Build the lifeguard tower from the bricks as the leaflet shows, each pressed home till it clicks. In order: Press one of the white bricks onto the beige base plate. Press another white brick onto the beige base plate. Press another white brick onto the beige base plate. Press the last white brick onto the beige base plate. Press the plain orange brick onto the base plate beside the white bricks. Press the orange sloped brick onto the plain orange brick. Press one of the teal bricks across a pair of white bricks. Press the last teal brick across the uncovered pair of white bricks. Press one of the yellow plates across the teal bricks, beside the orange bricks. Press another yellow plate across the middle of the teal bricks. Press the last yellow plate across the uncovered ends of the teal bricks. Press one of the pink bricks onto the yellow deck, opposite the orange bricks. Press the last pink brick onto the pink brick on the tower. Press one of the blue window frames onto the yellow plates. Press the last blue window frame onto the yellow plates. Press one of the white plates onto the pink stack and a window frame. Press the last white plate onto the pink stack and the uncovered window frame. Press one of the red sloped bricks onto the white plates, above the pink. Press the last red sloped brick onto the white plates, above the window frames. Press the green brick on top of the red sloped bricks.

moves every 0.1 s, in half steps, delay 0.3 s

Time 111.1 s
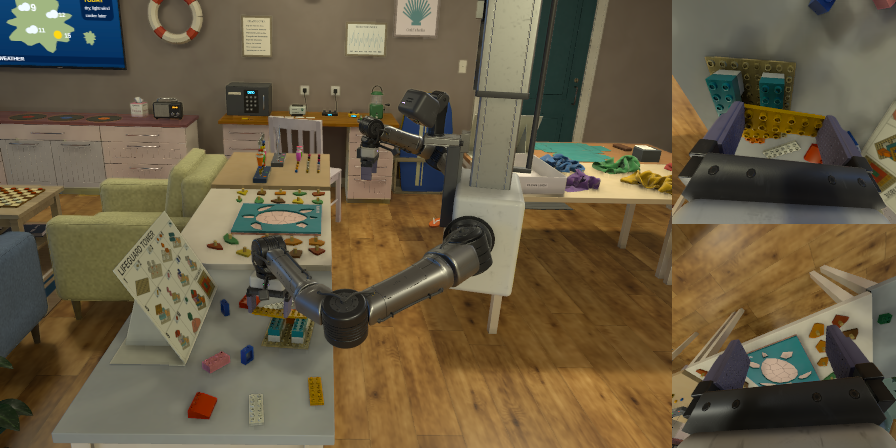C521 R538636740500600500475500403094e609621764 L465686572499600499402499519089e512651506

L506516500
L502510501
hold
hold
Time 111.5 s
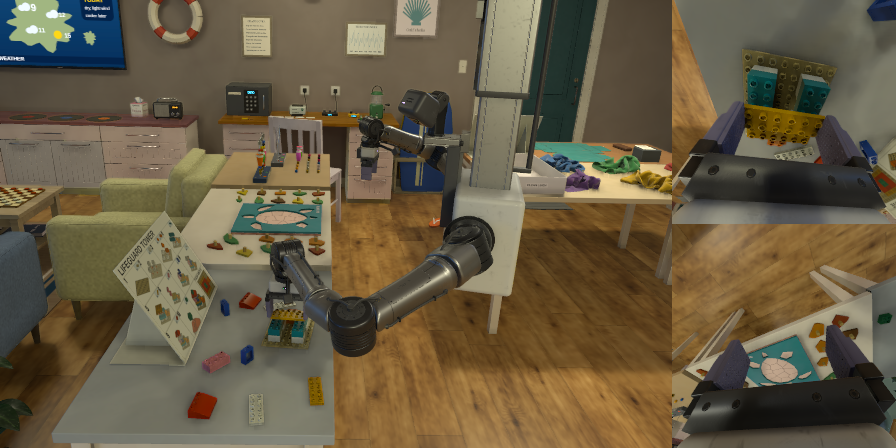C521 R538636740500600500475500403094e609621764 L475689572500600500400500510089e515654502

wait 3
L497502501500498500500
L497504503
L499506504
L499504504
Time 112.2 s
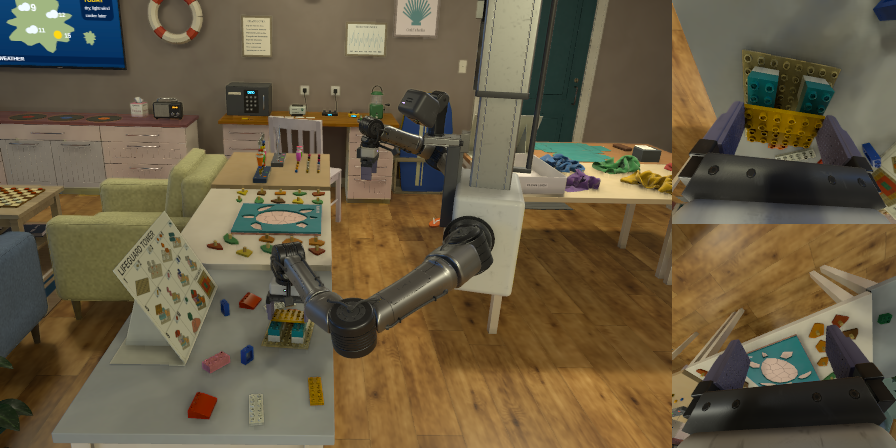C521 R538636740500600500475500403094e609621764 L475691572500600500401500510089e516654502

L499502502
L499502502
L500504500
L500506500
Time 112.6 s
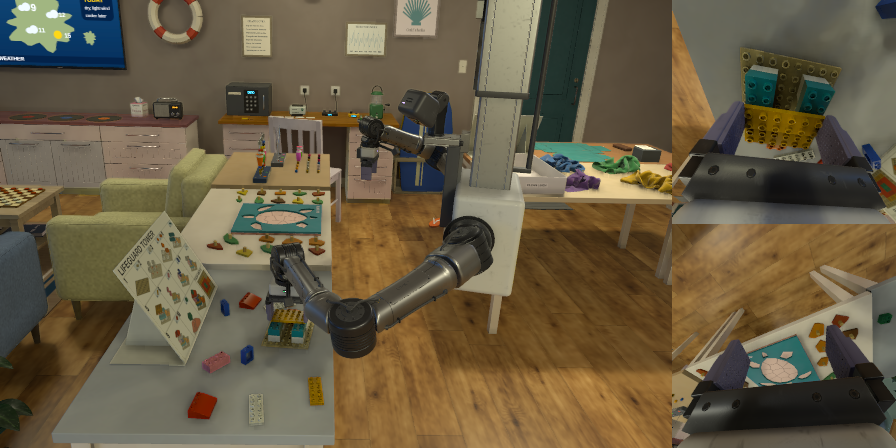C521 R538636740500600500475500403094e609621764 L475692573500600500400500509089e515655503

hold
hold
L501510498
L501516498
L501522498
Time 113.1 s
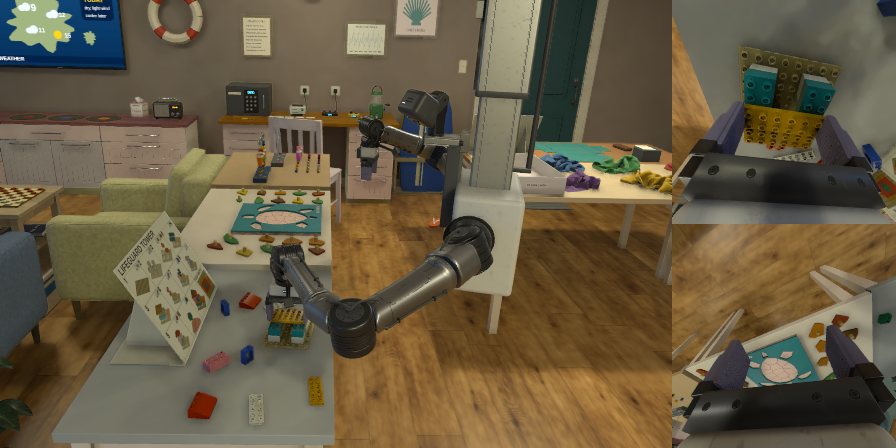C521 R538636740500600500475500403094e609621764 L475692573500600500400500509089e515655503

L501528498
hold
hold
L501512498497500501510
L501502498
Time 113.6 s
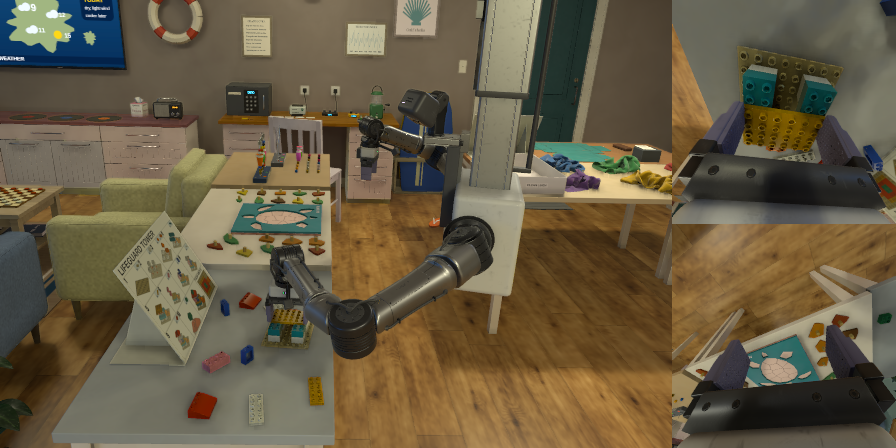C521 R537636739500600500475500403094e609621764 L475693573500600501400500509089e516655503

hold
L501500498
hold
L500498500500500500500
L501484498500506500500
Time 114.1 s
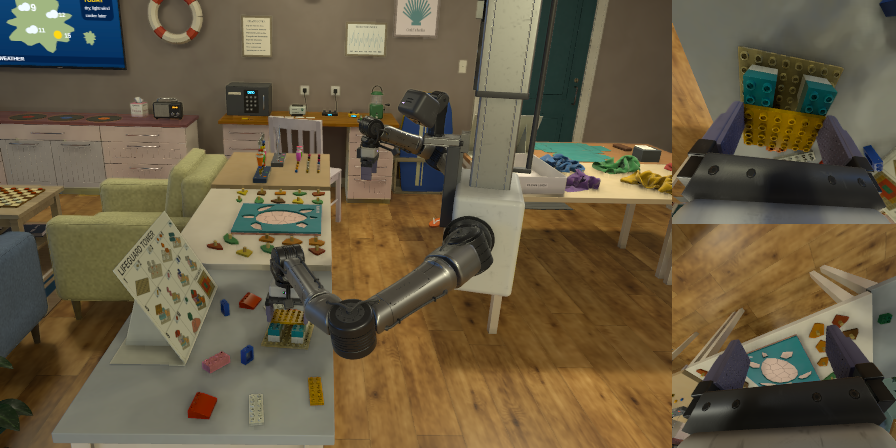C521 R538636740500600500475500403094e609621764 L475693573500600500400500509094e515655503

L502468488500514500500
L511466459500532500500
L523476428500548500500
L532492403500558500500
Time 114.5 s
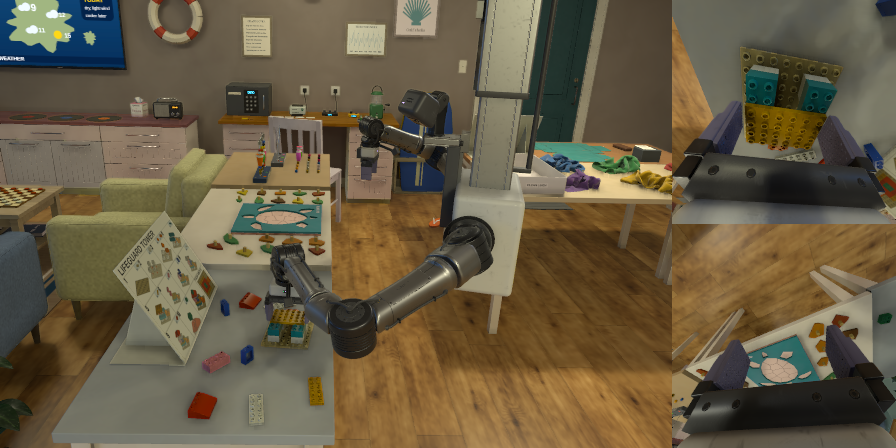C521 R538636740500600500475500403094e609621764 L475691573500600500401500512094e515655503

L535506396501562498500
L533514395501564498500
L532516399500566500500
L533520397500566500500
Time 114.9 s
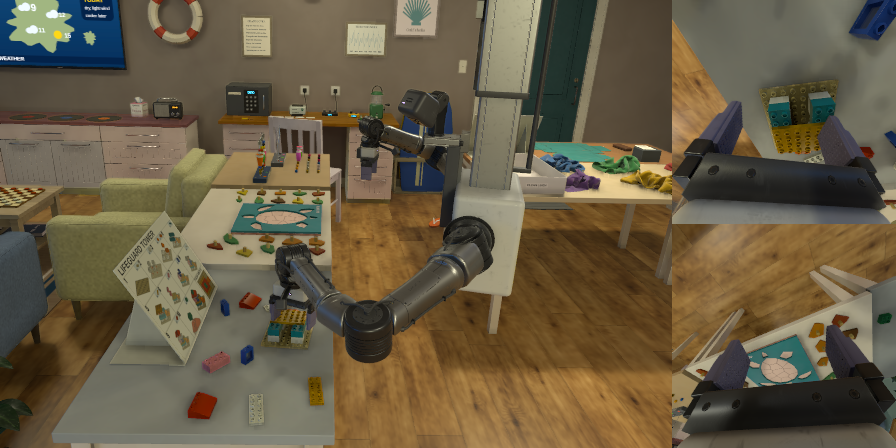C521 R538636739500600500475500403094e609621764 L480687557500600500411500545094e523650492

L533522395500566500500
L532522399500562500500
L531522407500560500500
L526520420500552500500
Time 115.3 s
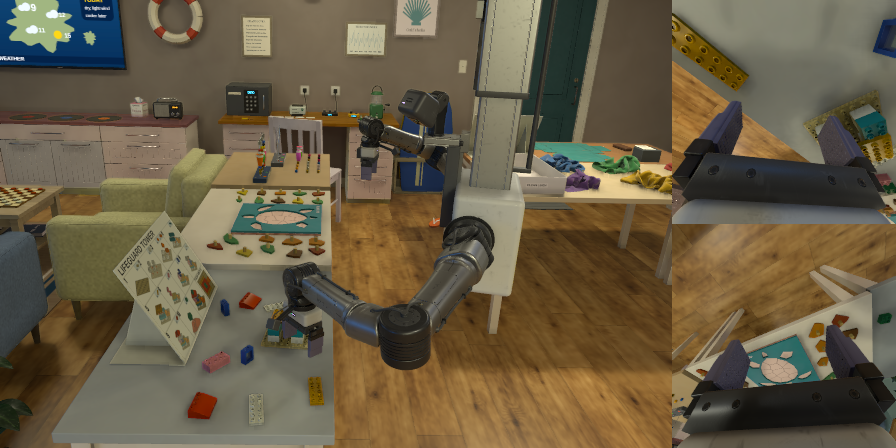C521 R538636740500600500475500403094e609621764 L487691536500600500440500580094e540643478

L520520435500542500500
L513518456500530500500
L507518475498522499500
L504510489
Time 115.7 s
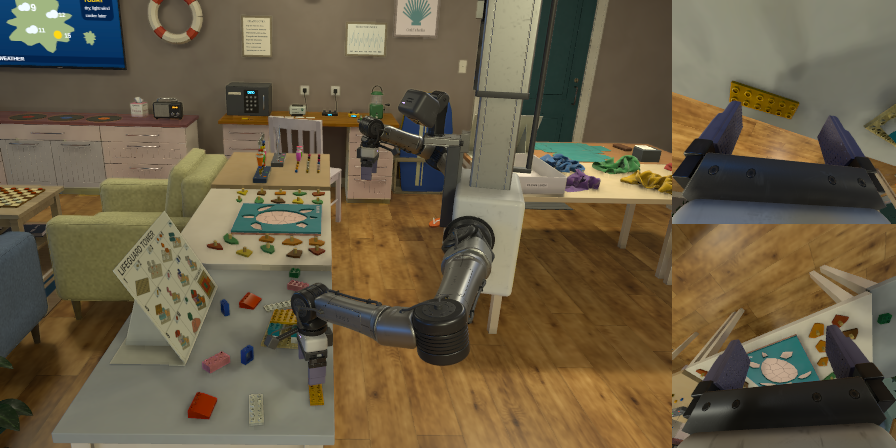C521 R538636740500600500475500403094e609621764 L493695518500600501476500597094e556635469

hold
L500500500
hold
hold
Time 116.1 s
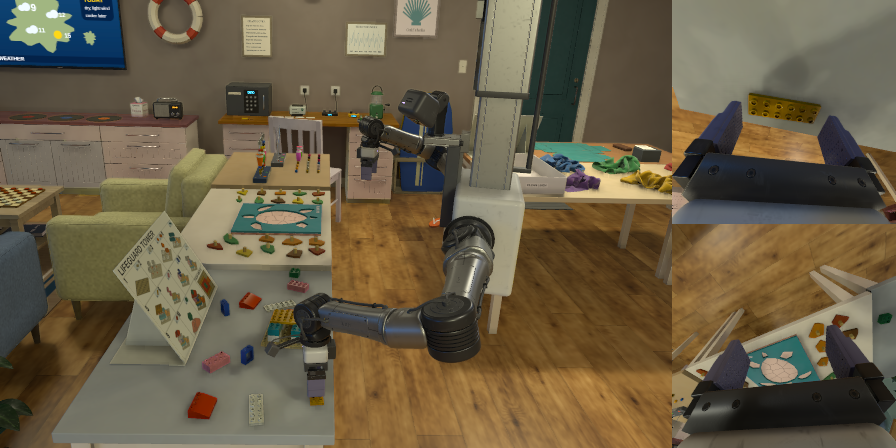C521 R538636740500600500475500403094e609621764 L495698513500600500489500599094e560632468

hold
L500510500502502501500
L500520500
L500526500
L497522501499500502500
L499518502
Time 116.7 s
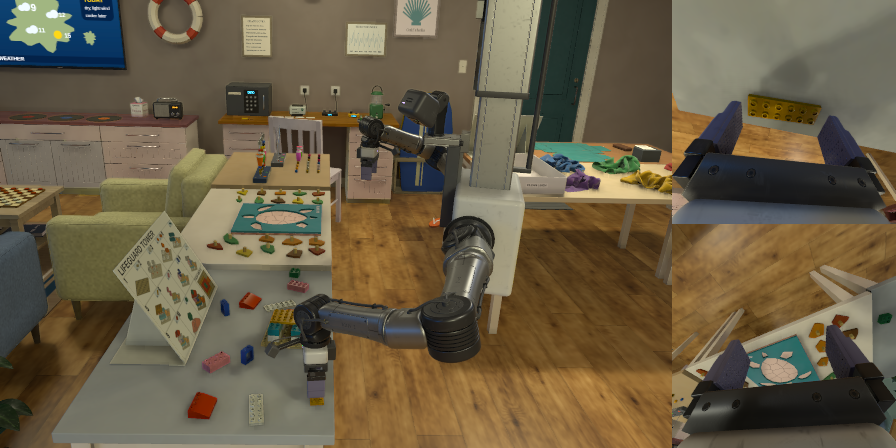C521 R538636740500600500475500403094e609621764 L495699513500600500490500599094e560632468

L500514500
L500508500
hold
L500500500500500500460
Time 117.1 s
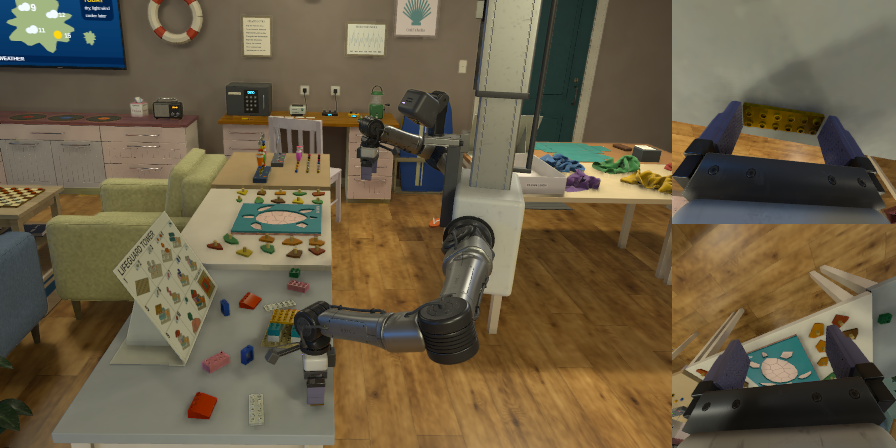C521 R538636740500600500475500403094e609621764 L495704513500600500490500599094e559633468

L500500500500500500460
L500500500500500500460
hold
L500500500500500500490
L500500500500500500490
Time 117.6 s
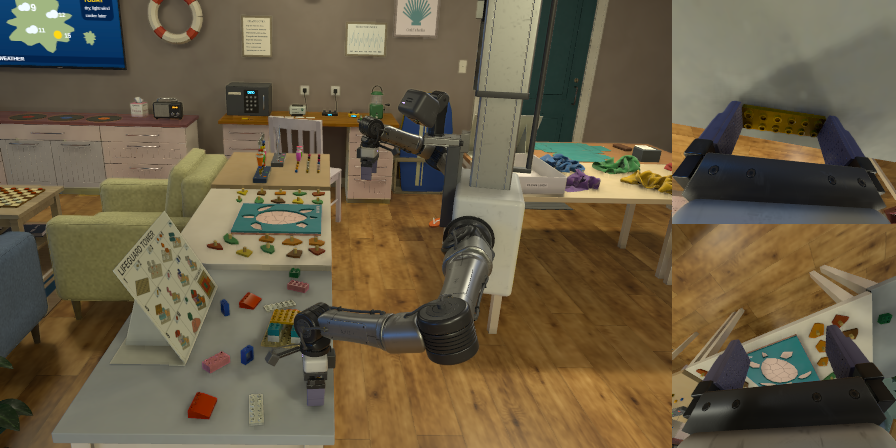C521 R538636740500600500475500403094e609621764 L495704513500600500490500599094e559633468

L500500500500500500490
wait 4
L499486504500494500500
L496470509500484500500
L487458534500466500500
L478458558500450500500
L468464580500440500500
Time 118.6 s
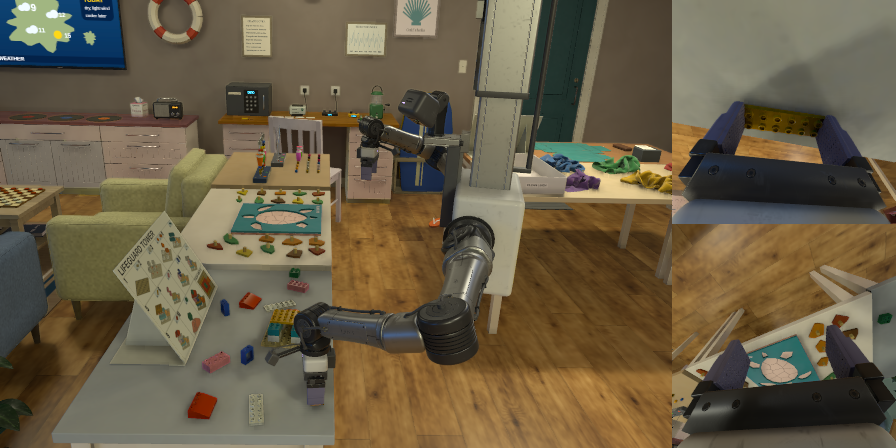C521 R538636740500600500475500403094e609621764 L495703514500600500488500599089e558633468

L464470589500436500500e430532533
L463474593500434500500e422532543
L463474593500434500500e421534549
L465480594500434500500
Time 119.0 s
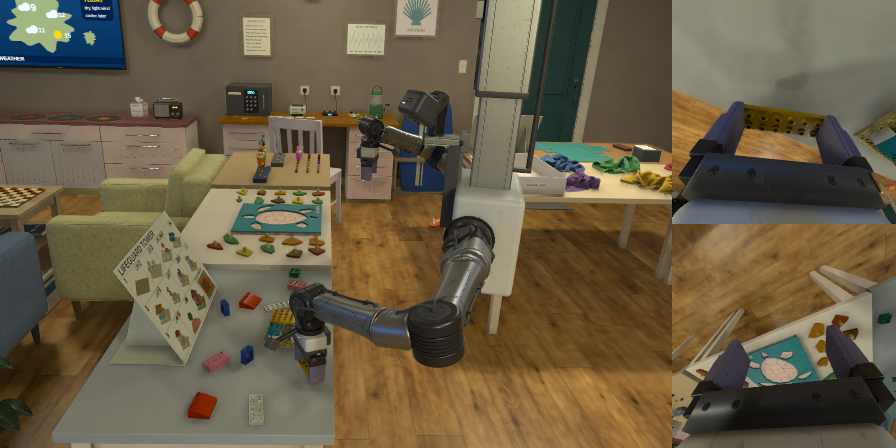C521 R538636739500600500475500403094e609621764 L490695524499600500458500591089e552637471

L465482594502434501500
L464486589500436500500
L466490583500438500500
L472496573500448500500
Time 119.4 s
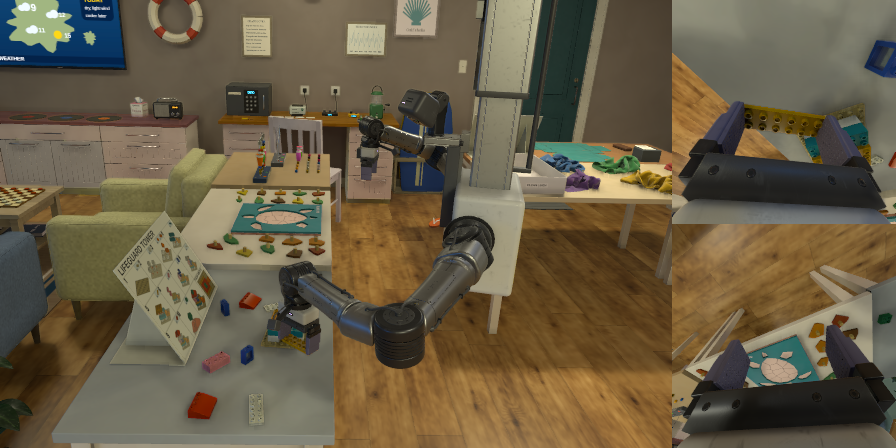C521 R538636739500600500475500403094e609621764 L483690543500600499421500562089e536644481

L479504556500460500500
L487512534500474500500
L494516515500484500500
L499516502
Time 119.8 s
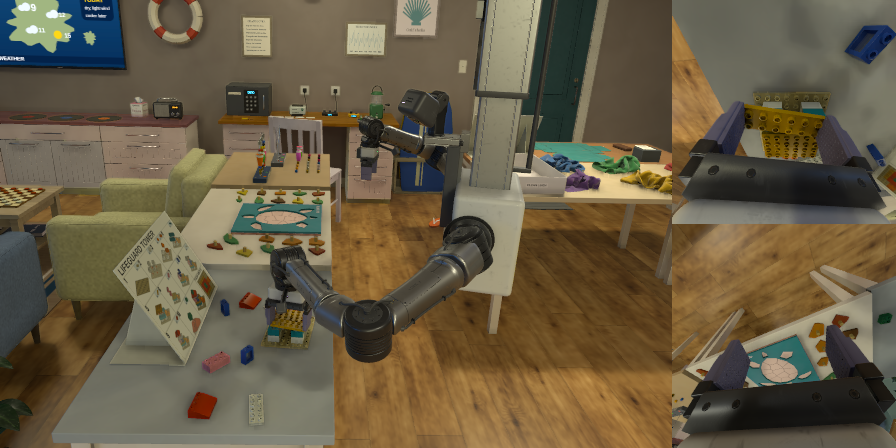C521 R537636740500600500475500403094e609621764 L475688560500600499403500524089e522650493

L500512500
hold
hold
hold
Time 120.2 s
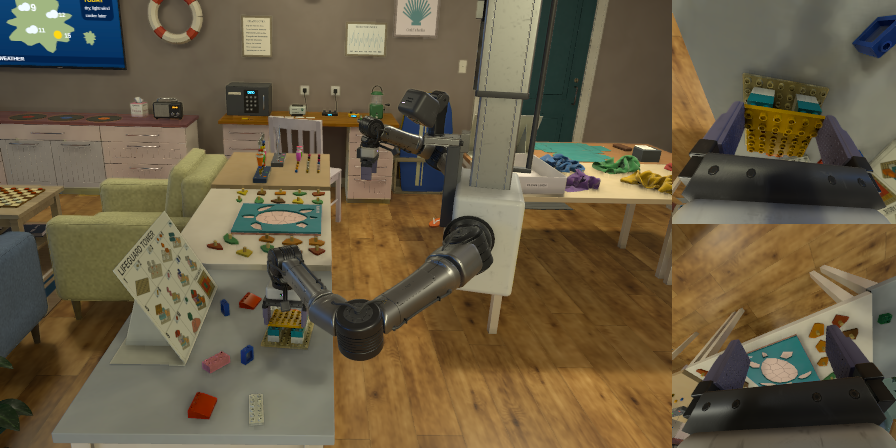C521 R538636740500600500475500403094e609621764 L474690565500600499401500510089e519652497

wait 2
L500500500499498502500
L500502500
L499504502
hold
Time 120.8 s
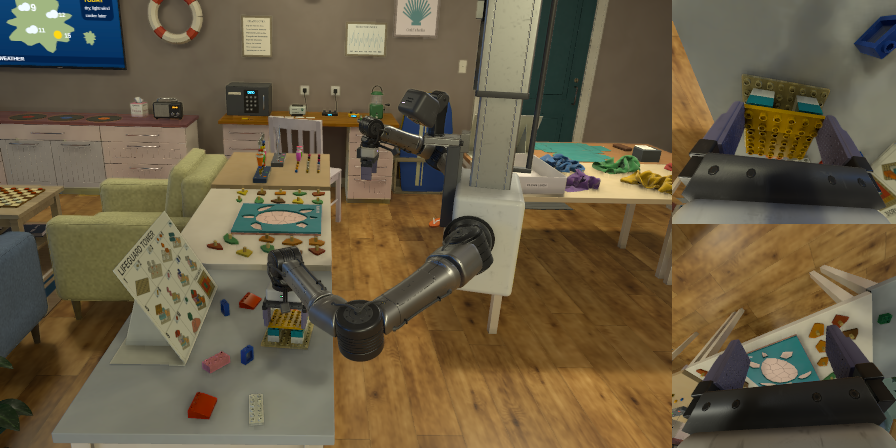C521 R538636740500600500475500403094e609621764 L474691565500600499401500510089e519653497

L500502504
L501502503
L502504501
L500506500
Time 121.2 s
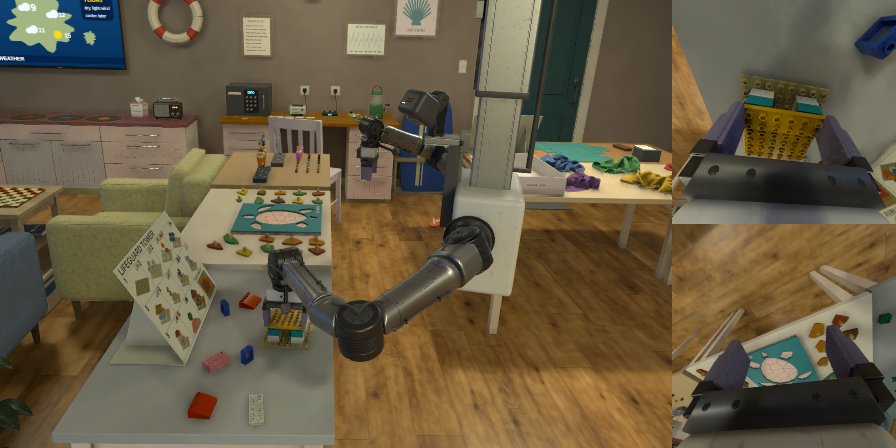C521 R538636740500600500475500403094e609621764 L473692565499600499400499509089e519653498

hold
hold
L500510500
L501516498
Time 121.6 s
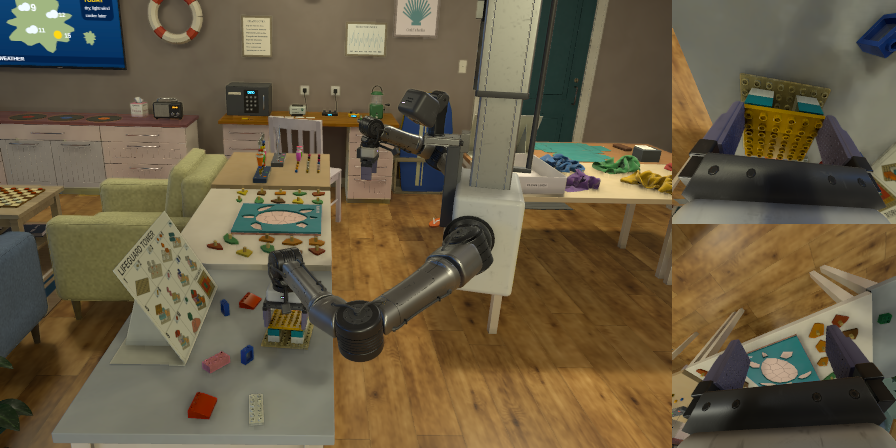C521 R538636740500600500475500403094e609621764 L474692565500600499400500509089e519653498

L501522498
L501526498500500500500
L501526498
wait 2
L501510498499500502510
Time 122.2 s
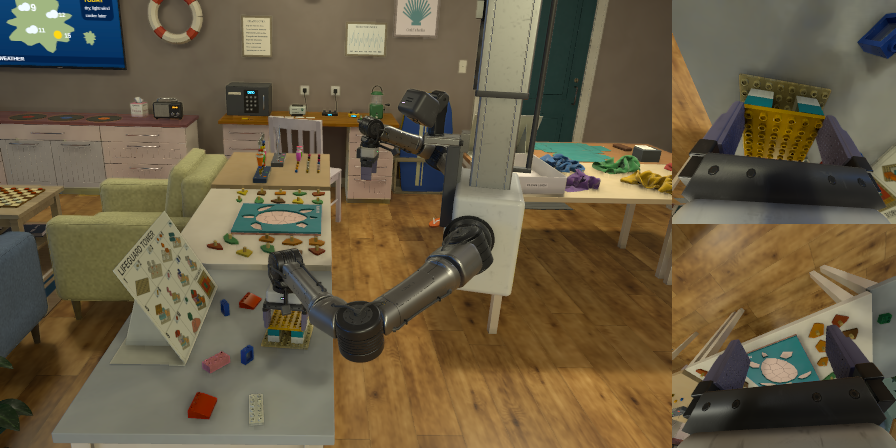C521 R537636739500600500475500403094e609621764 L474693565499600500400499509089e519654498

L501502498
L501500498
hold
hold
L498498499
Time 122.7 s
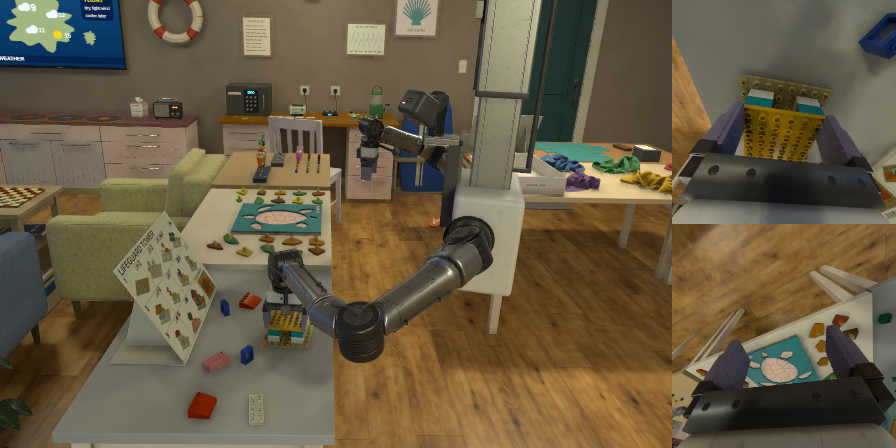C521 R538636740500600500475500403094e609621764 L474693565500600500400500509091e519654497

L494486498500502500500
L484474492500508500460
L460474476500518500460
L435484458500526500460
L417494447500532500500
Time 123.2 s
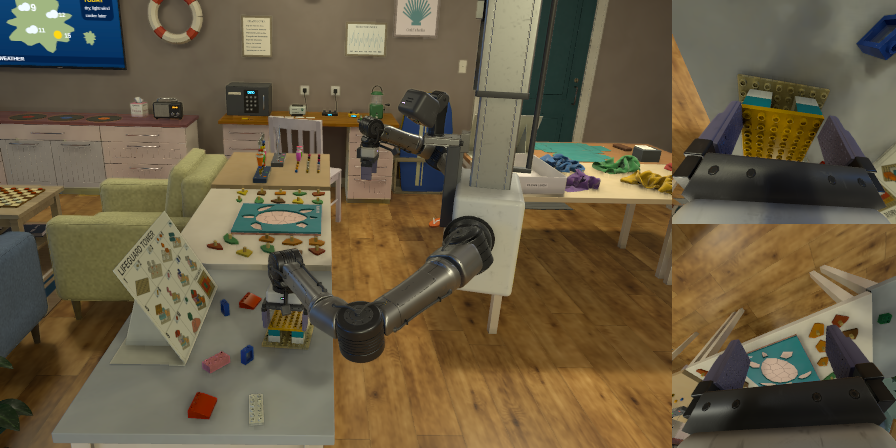C521 R538636740500600500475500403094e609621764 L473692565499600500400499510094e519653497

L411498443500534500500
L409504442500534500461
L409506442499534502500
L412510445499534502500
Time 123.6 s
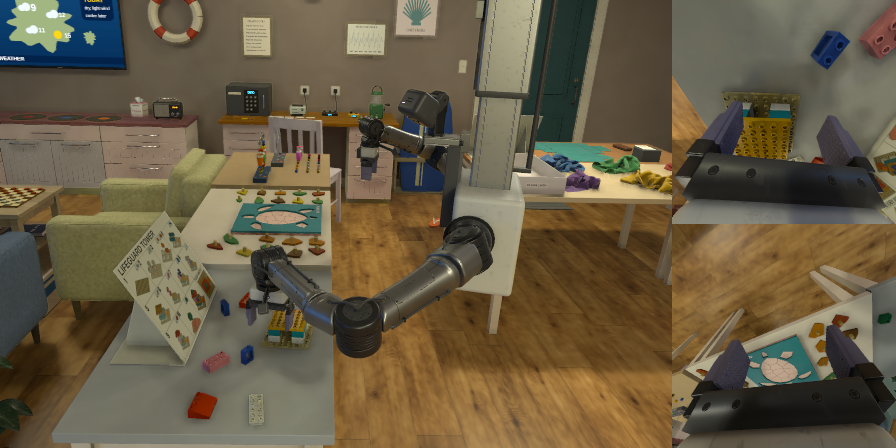C521 R538636740500600500475500403094e609621764 L462688557500600500404500526087e518651498

L417516447499532502500
L433522457499528502500e476494534
L448526468497522501500e479496533
L467528479498516499500e489500524
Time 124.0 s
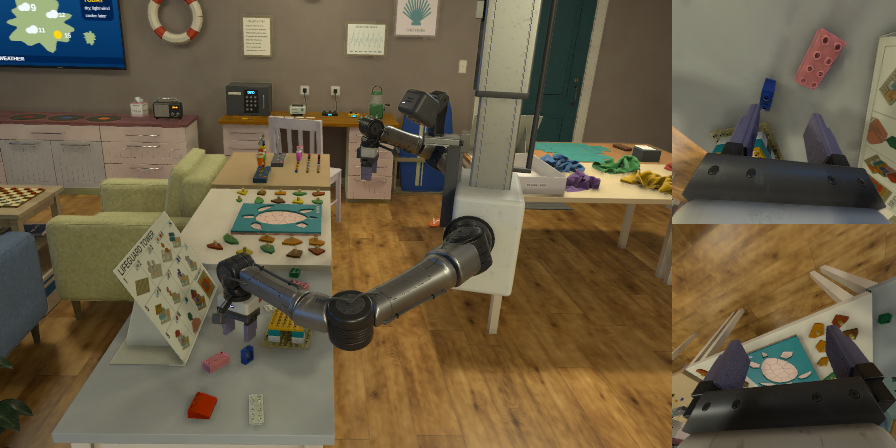C521 R538636740500600500475500403094e609621764 L443689545500600501413500549051e513650504

L485526490500512500500
L495516496
hold
L500502500
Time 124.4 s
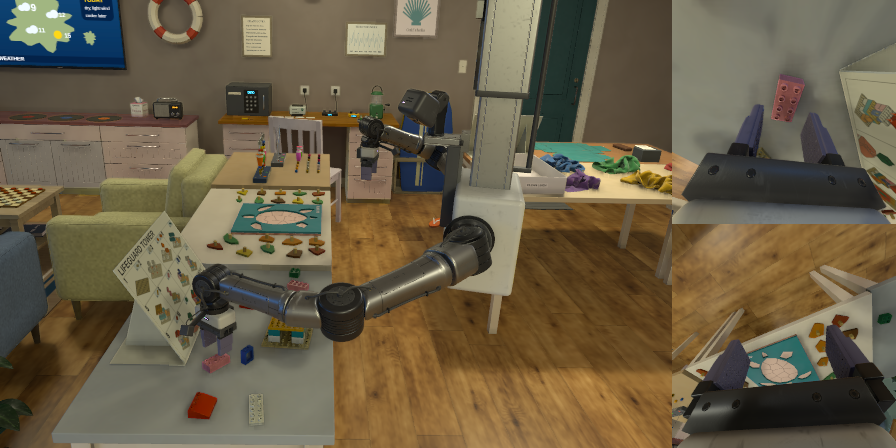C521 R538636740500600500475500403094e609621764 L432694538501600500422500563048e509649510

hold
hold
hold
L500512500
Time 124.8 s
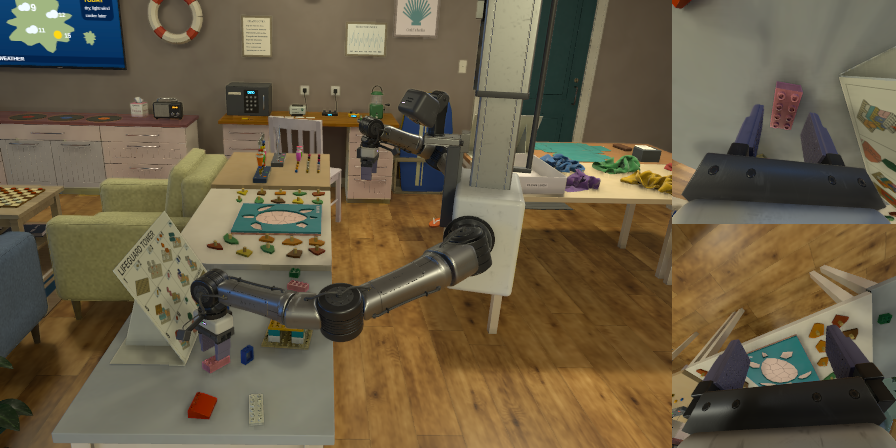C521 R538636740500600500475500403094e609621764 L432696537500600500424500565048e509650511

L499524502497500501500
L499532502
L499528502500500500490
L500524500
L500518500
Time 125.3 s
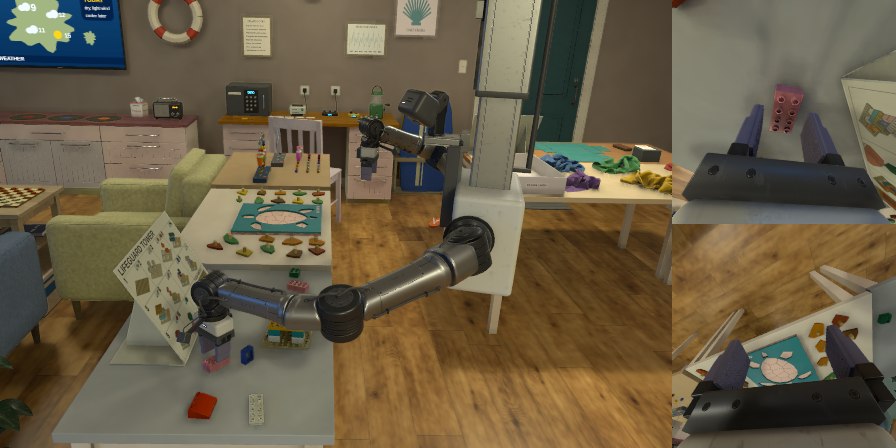C521 R537636739500600500475500403094e609621764 L432698537500600500424500565048e509651511

hold
hold
hold
L500500500500500500462
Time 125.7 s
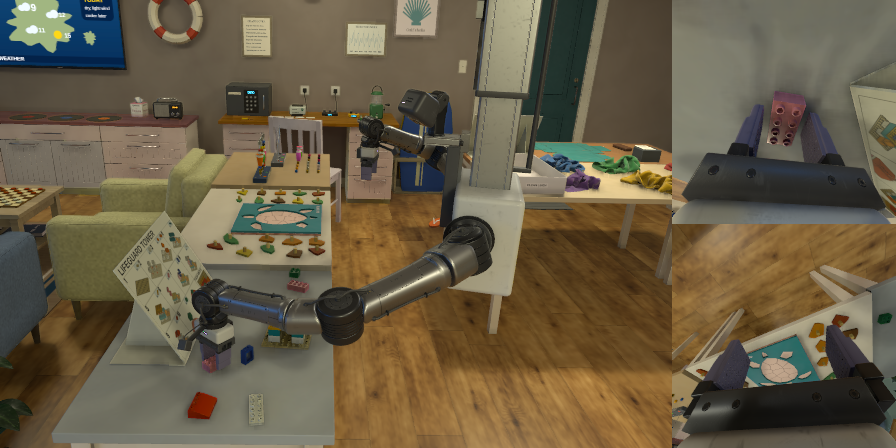C521 R538636740500600500475500403094e609621764 L432704538500600500424500565048e509653512

hold
hold
hold
hold
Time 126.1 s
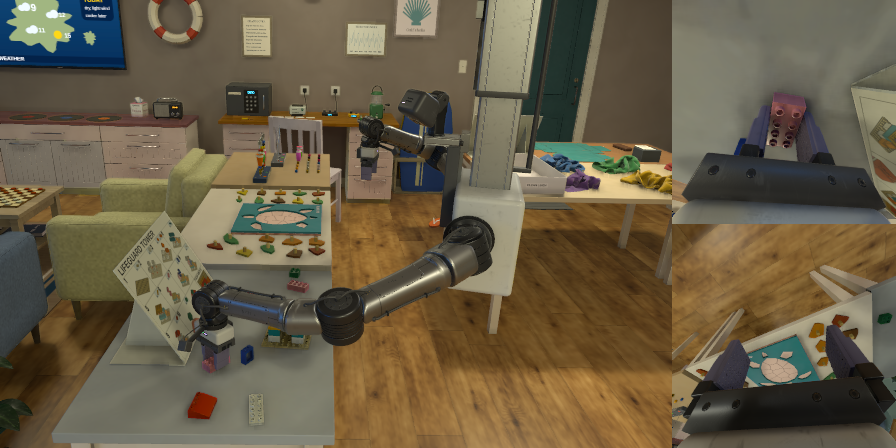C521 R538636740500600500475500403094e609621764 L432704538500600500424500565031e509653512

hold
L500484500500504500500
L502466501500512500500
L511440506500524500500
L526428516500534500500
L548430531500542500500
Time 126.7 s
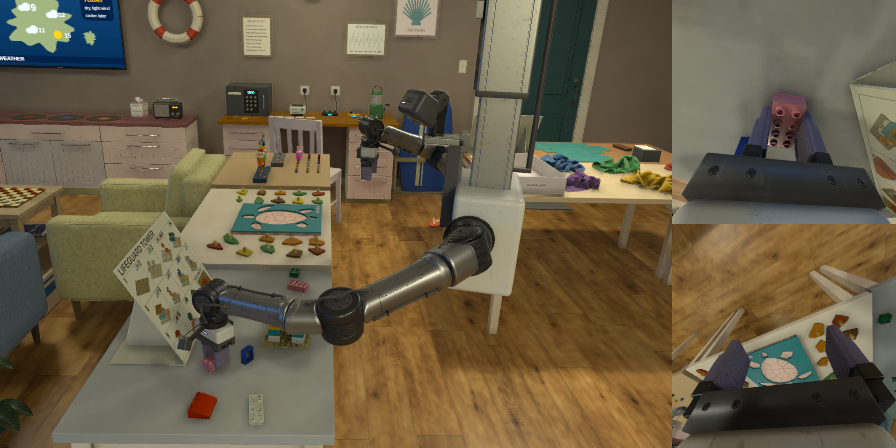C521 R538636740500600500475500403094e609621764 L432702538500600500425500566031e509653512

L567446544500546500500
L581466552501548498500
L588480557501548498500
L591490558501548498500e519494473
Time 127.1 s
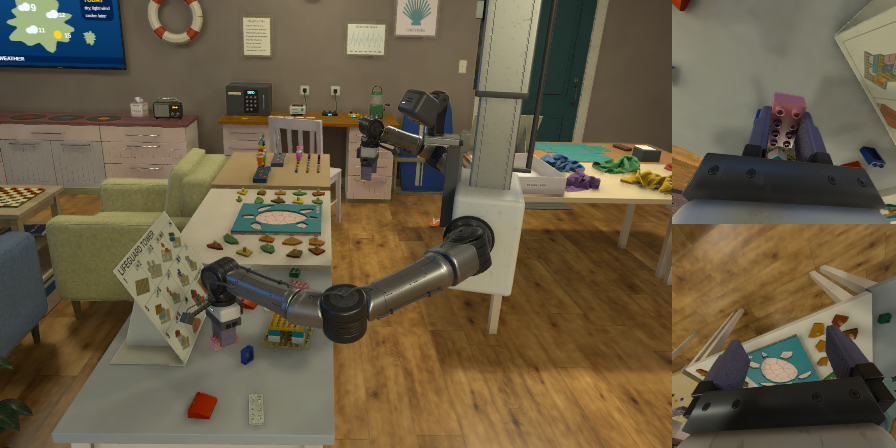C521 R537636739500600500475500403094e609621764 L438688542499600499444500583031e511648507

L589496559501548498500
L585500558501546498500
L581506552501542498500
L567512543501534498500
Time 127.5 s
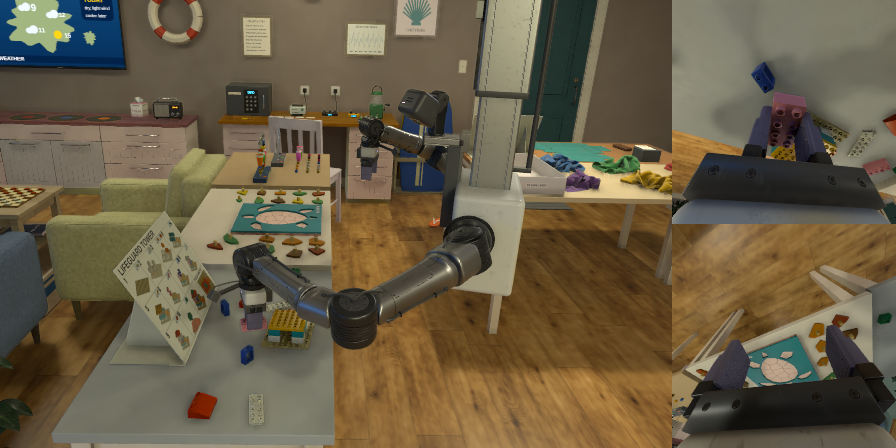C521 R538636740500600500475500403094e609621764 L456684554499600499475501597031e516647500

L551516534501528498500
L530518522501518498500
L513518511502510501500
L503514503
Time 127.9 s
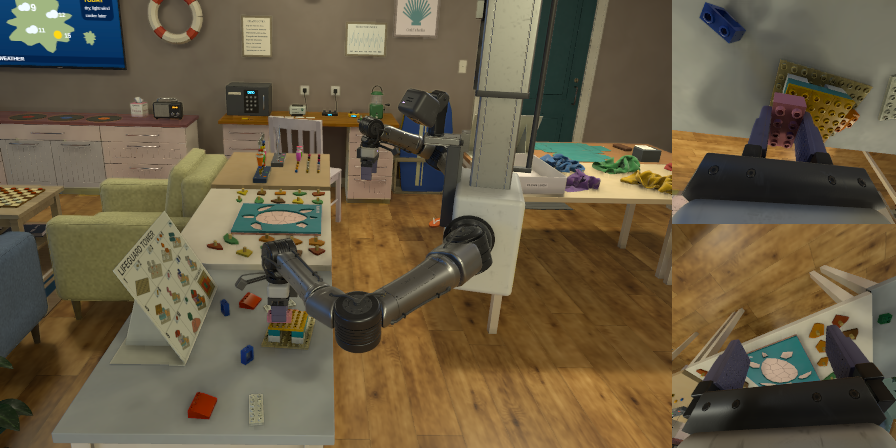C521 R538636740500600500475500403094e609621764 L471685564499600499503501600031e518647497

L501510498
hold
hold
hold
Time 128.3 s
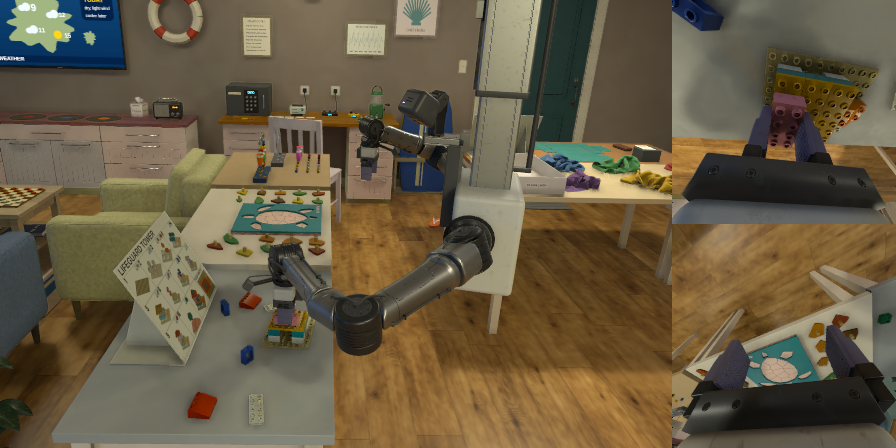C521 R538636740500600500475500403094e609621764 L474689566499600500510500600031e518649497

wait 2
L502502501498500499500
L501504503
L501506503
L500506500
L500506500
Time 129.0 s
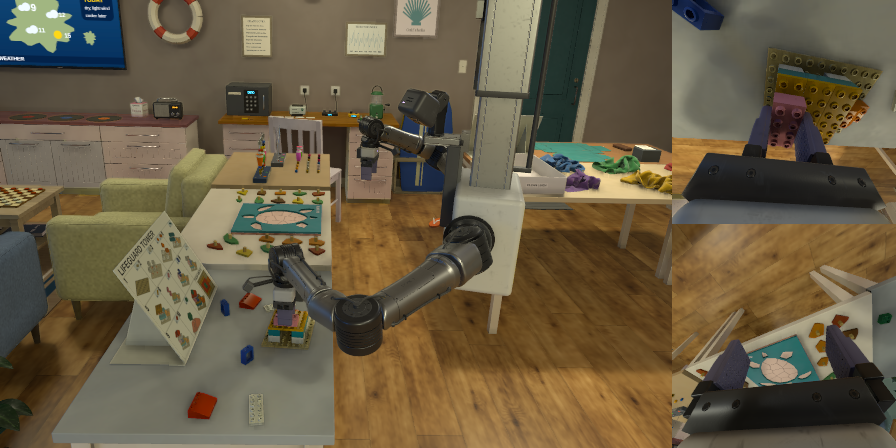C521 R538636740500600500475500403094e609621764 L474689566500600499509501600031e518649497

L500506500
hold
hold
L500510500
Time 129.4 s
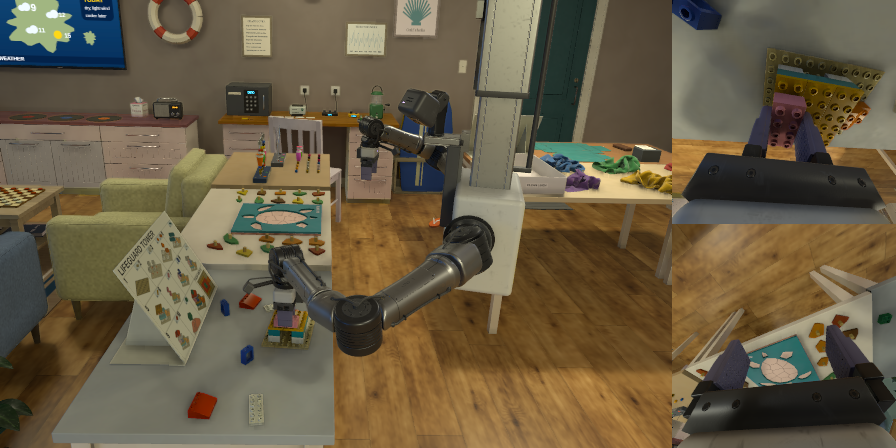C521 R538636740500600500475500403094e609621764 L474690566500600499509501600031e518650498

L500516500
L500522500
L500526500
L500526500
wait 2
L500512500498500499510
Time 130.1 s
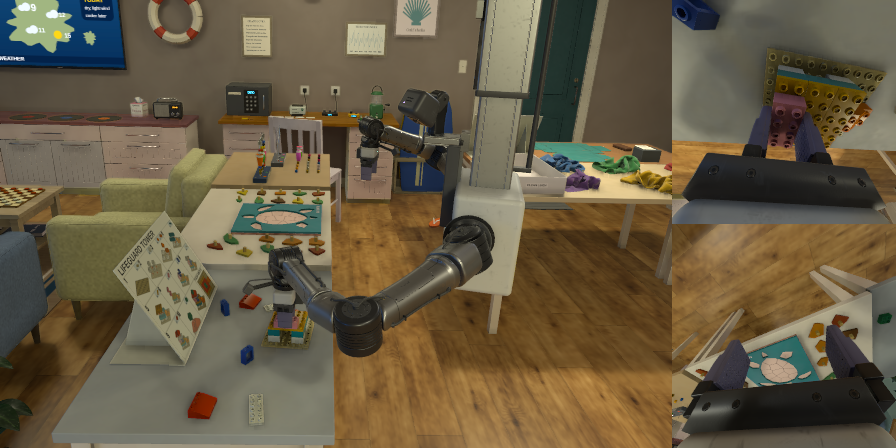C521 R537636739500600500475500403094e609621764 L474691566500600500509500600031e518650498

L502502501498500499512
L502500501
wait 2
L498496499
L498480499
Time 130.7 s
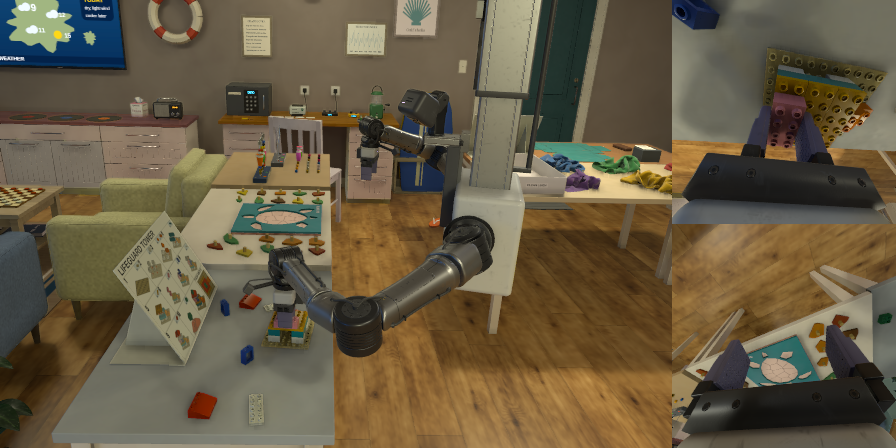C521 R538636740500600500475500403094e609621764 L474691566500600499509501600037e518650498

L500464506500500500506
L502456535502504501500
L504462568500510500500
L506480596500512500500e453500568
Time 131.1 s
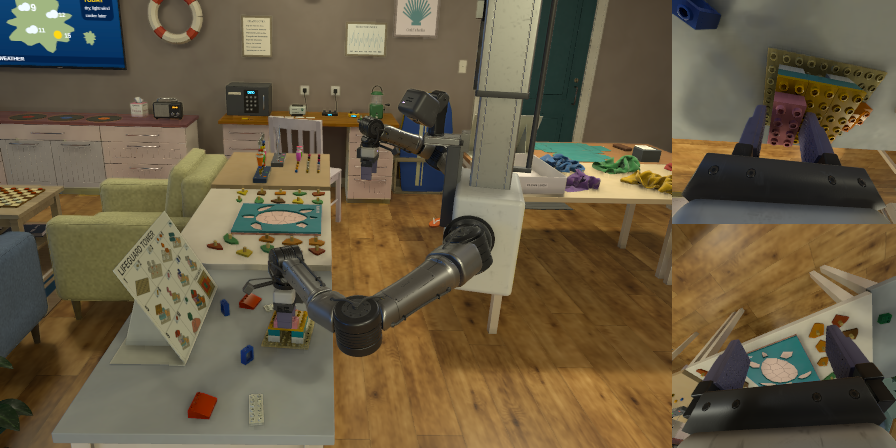C521 R538636740500600500475500403094e609621764 L474690566500600499509501600043e518650498

L505500611501512498500e449506583
L505512615501512498500
L506516614500512500500
L508518614502512501500
